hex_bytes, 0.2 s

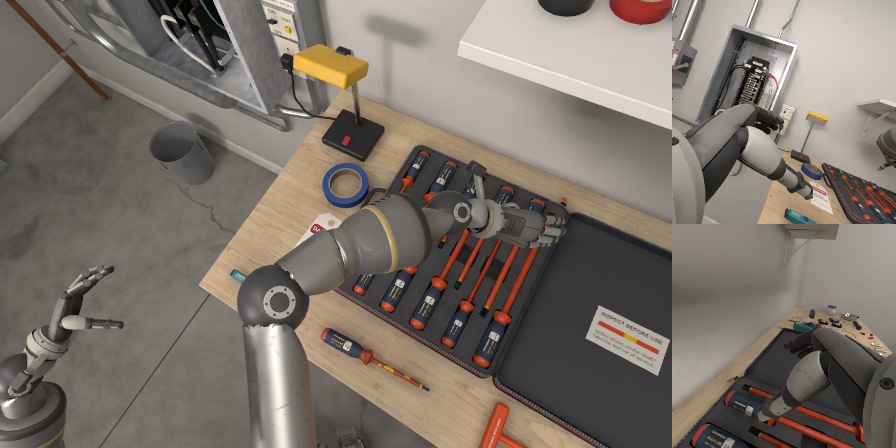R 276 702 292, 48 77 42, 83 -23 -51, 81, tips 12 -10 103, 18 89 104, 4 90 105, -11 90 102, -23 86 87. L -486 649 147, 94 22 26, 15 43 -89, 81, tips 13 10 103, 18 -89 104, 3 -89 105, -11 -90 102, -24 -88 86. Camera 866, -11 92 38, 99 12 0

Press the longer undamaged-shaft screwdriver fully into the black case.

7E285C8B6800800800000800800800800800800800800800800800800800800800800800800800800800000800800800800800800800800800800800800800800800
